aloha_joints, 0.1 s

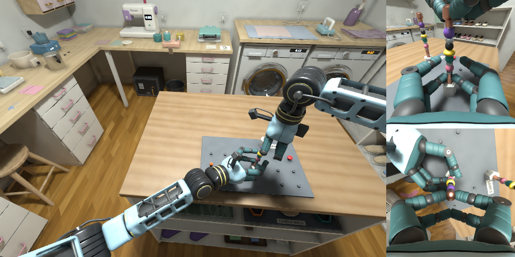R joints 99 51 -97 107 -85 88 -101, 461 -198 150, 0 0 -100, 92 -39 0, 9, tips 19 -13 108, 19 13 108, -19 5 107, -19 -4 107. L joints 19 9 -56 94 38 -14 73, 466 -180 82, 50 -86 -11, -87 -50 0, 32, tips 19 24 131, 19 -24 131, -19 -13 129, -19 9 128. Torso joints 722. Base. Camera 134 6 563, 69 6 -72, 9 -100 0
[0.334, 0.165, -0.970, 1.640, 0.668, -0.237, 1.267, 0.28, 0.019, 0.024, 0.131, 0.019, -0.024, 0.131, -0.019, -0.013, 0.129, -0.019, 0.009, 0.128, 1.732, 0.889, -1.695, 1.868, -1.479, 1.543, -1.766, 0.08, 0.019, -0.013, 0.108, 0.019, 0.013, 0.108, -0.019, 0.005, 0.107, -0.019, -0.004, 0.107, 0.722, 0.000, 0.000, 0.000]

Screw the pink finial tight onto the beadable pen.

[0.333, 0.163, -0.969, 1.642, 0.667, -0.240, 1.268, 0.28, 0.019, 0.024, 0.131, 0.019, -0.024, 0.131, -0.019, 0.002, 0.122, -0.019, -0.004, 0.121, 1.763, 0.884, -1.723, 1.905, -1.461, 1.530, -1.073, 0.00, 0.019, -0.001, 0.098, 0.019, -0.006, 0.093, -0.019, -0.011, 0.092, -0.019, 0.011, 0.092, 0.721, 0.000, 0.000, 0.000]
